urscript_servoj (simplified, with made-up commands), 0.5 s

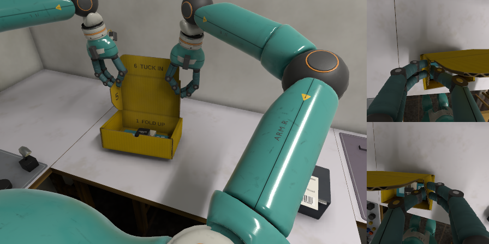R joints 141 59 -86 82 -66 87 -41, 582 -95 180, 9 16 -98, 10 -98 -15, 0, tips 0 -9 145, 12 5 147, -12 7 146. L joints 144 61 -93 82 -63 84 -45, 585 110 178, 9 -16 -98, -12 -98 15, 0, tips 0 8 145, 12 -7 147, -12 -6 145. Torso joints 322. Base. Camera -5 -217 537, 77 15 -62, 20 -98 2
right: servoj([2.4666, 1.0281, -1.5092, 1.4305, -1.1452, 1.5168, -0.7242])
right: rq_move(255)
right: set_thumb([0.000, -0.009, 0.145])
right: set_index([0.012, 0.005, 0.147])
right: set_middle([-0.012, 0.007, 0.146])
left: servoj([2.5185, 1.0574, -1.6146, 1.4345, -1.0931, 1.4692, -0.7860])
left: rq_move(255)
left: set_thumb([0.000, 0.008, 0.145])
left: set_index([0.012, -0.007, 0.147])
left: set_middle([-0.012, -0.006, 0.145])
set_torso([0.322])
set_base([0.000, 0.000, 0.0000])

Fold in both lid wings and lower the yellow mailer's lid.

right: servoj([2.5239, 1.2311, -1.6085, 1.9762, -1.5572, 1.1836, -0.1731])
right: set_thumb([0.000, 0.010, 0.135])
right: set_index([0.012, -0.010, 0.139])
right: set_middle([-0.012, -0.008, 0.140])
left: servoj([2.6093, 1.2190, -1.7292, 1.9633, -1.5250, 1.1151, -0.1970])
left: set_thumb([0.000, -0.009, 0.135])
left: set_index([0.012, 0.010, 0.139])
left: set_middle([-0.012, 0.007, 0.139])
set_torso([0.320])
